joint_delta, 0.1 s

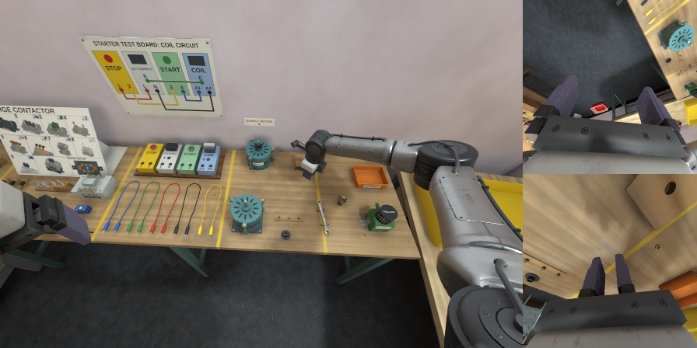R joints 57 65 -81 82 79 -68 5, 496 -496 82, 0 0 -100, 23 -97 0, 20. L joints 111 38 -85 109 112 -101 74, 448 143 493, 0 0 -100, 0 -100 0, 94. Torso joints 422. Base. Camera 218 -44 762, 47 -35 -81, -60 -80 0

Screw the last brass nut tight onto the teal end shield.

R492499493413536528180500 B500500500
